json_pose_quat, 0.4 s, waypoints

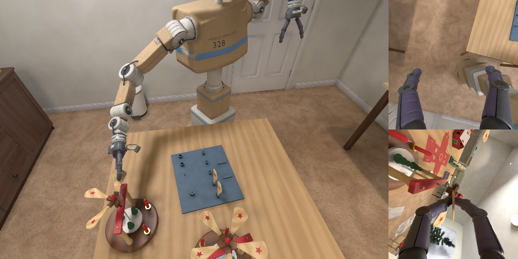R 373 -809 255, 87 -44 -23, 36 23 91, 0, tips 0 -8 145, 0 6 146. L 290 300 459, 33 -11 -94, -23 -97 3, 126, tips 0 75 146, 0 -74 147. Base. Camera 882 -809 920, -57 40 -71, 61 80 -3
{"right": {"position": [0.373, -0.809, 0.255], "rotation": [0.578, 0.581, 0.528, 0.222], "gripper": 0.000, "thumb": [0.000, -0.008, 0.145], "index": [0.000, 0.006, 0.146]}, "left": {"position": [0.290, 0.300, 0.459], "rotation": [0.036, 0.978, -0.112, 0.173], "gripper": 0.126, "thumb": [0.000, 0.075, 0.146], "index": [0.000, -0.074, 0.147]}, "base": [0.000, 0.000, 0.000]}

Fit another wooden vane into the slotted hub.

{"right": {"position": [0.370, -0.814, 0.255], "rotation": [0.585, 0.568, 0.532, 0.229], "thumb": [0.000, -0.010, 0.146], "index": [0.000, 0.008, 0.146]}}
